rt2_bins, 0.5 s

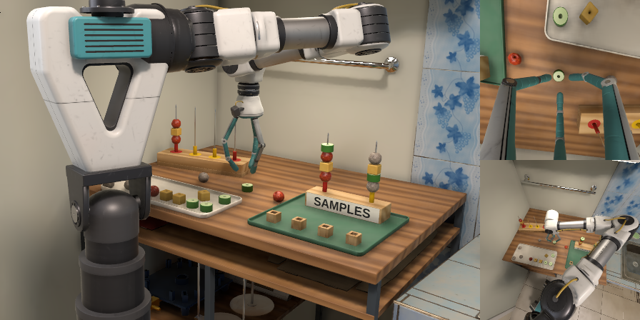R 299 -527 69, 0 0 -100, 100 1 0, 43, tips 0 -27 200, 24 14 199, -24 14 199. Base. Camera -958 381 501, 79 -56 -26, -57 -82 2

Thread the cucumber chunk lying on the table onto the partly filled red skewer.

0 125 126 96 128 128 128 192 128 128 128 128 128 128 128 128 128 128 128 128
